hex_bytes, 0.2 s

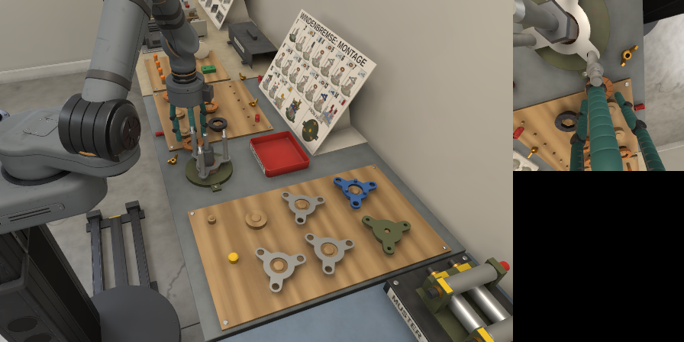R -180 669 855, 0 100 -1, -68 -1 -73, 69. Base. Camera 1549, 1 68 73, 100 -1 0

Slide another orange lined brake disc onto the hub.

8007FF80D800800800751800800800
